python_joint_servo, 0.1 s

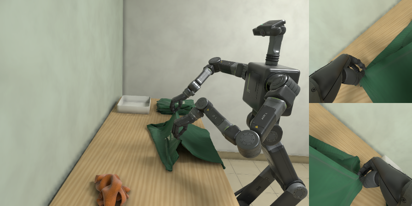R joints 96 63 -123 115 34 -47 81, 472 -287 142, 7 0 -100, 100 0 7, 0, tips 9 50 120, 18 56 125, 2 60 127, -13 51 122, -27 53 110. L joints 39 33 -52 115 17 -86 56, 471 124 142, 7 0 -100, -100 0 -7, 0, tips 21 -49 120, 30 -57 125, 4 -54 124, -12 -52 121, -28 -54 109. Torso joints 378. Base. Camera 579 1293 678, 3 -96 -29, -100 -4 5
right.servo_j([1.674, 1.095, -2.139, 2.001, 0.599, -0.821, 1.410])
right.gripper.move(0.000)
right.move_thumb(0.009, 0.050, 0.120)
right.move_index(0.018, 0.056, 0.125)
right.move_middle(0.002, 0.060, 0.127)
right.move_ring(-0.013, 0.051, 0.122)
right.move_little(-0.027, 0.053, 0.110)
left.servo_j([0.674, 0.570, -0.909, 1.999, 0.305, -1.508, 0.981])
left.gripper.move(0.000)
left.move_thumb(0.021, -0.049, 0.120)
left.move_index(0.030, -0.057, 0.125)
left.move_middle(0.004, -0.054, 0.124)
left.move_ring(-0.012, -0.052, 0.121)
left.move_little(-0.028, -0.054, 0.109)
torso.move(0.378)
base.move(0.000, 0.000, 0.000)

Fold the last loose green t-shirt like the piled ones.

right.servo_j([1.770, 1.128, -2.113, 2.043, 0.702, -0.863, 1.328])
right.move_thumb(0.020, 0.075, 0.105)
right.move_index(0.020, 0.036, 0.116)
right.move_middle(0.004, 0.045, 0.120)
right.move_little(-0.027, 0.052, 0.110)
left.servo_j([0.763, 0.563, -0.883, 2.031, 0.370, -1.593, 0.966])
left.move_thumb(0.020, -0.074, 0.105)
left.move_index(0.019, -0.038, 0.116)
left.move_middle(0.004, -0.046, 0.121)
left.move_ring(-0.012, -0.051, 0.121)
left.move_little(-0.028, -0.053, 0.109)
